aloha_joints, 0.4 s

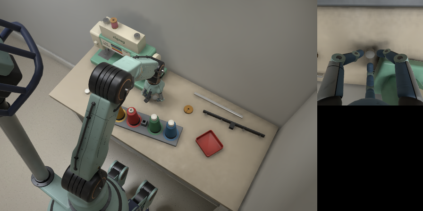R joints -7 25 103 0 39 -67, 468 62 33, 1 3 -100, 29 96 3, 36, tips 0 -26 147, 23 13 147, -22 13 147. Torso joints 143. Base. Camera -53 -358 1230, 36 28 -89, 56 -83 -3
[-0.114, 0.443, 1.804, 0.005, 0.680, -1.166, 0.25, 0.000, -0.026, 0.147, 0.023, 0.013, 0.147, -0.022, 0.013, 0.147, 0.143, 0.000, 0.000, 0.000]

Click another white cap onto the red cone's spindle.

[-0.112, 0.472, 1.811, 0.006, 0.642, -1.168, 0.25, 0.000, -0.026, 0.147, 0.023, 0.014, 0.146, -0.022, 0.013, 0.147, 0.143, 0.000, 0.000, 0.000]
